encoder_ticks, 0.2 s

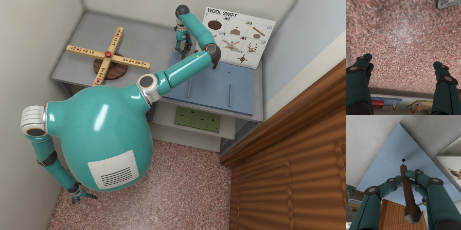R joints 111 112 -82 98 -76 105 -95, 375 -532 907, -29 -8 -95, 27 -96 0, 6, tips 0 -10 144, 12 13 146, -12 14 146. L joints 23 21 -126 39 -20 -17 -132, -166 299 233, -27 -2 -96, -18 -98 7, 126, tips 0 75 145, 12 -74 147, -12 -74 147. Torso joints 353. Base. Camera -404 -72 1873, 37 -24 -90, -33 -94 11
3308,3318,1110,3158,1183,3238,970,6,0,-10,144,12,13,146,-12,14,146,2315,2287,611,2486,1824,1856,551,126,0,75,145,12,-74,147,-12,-74,147,353,0,0,2048

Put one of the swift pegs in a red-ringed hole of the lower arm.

3308,3317,1110,3157,1183,3238,970,0,0,6,136,12,-1,140,-12,-2,139,2314,2287,611,2486,1824,1856,552,126,0,75,145,12,-74,147,-12,-74,147,353,0,0,2048
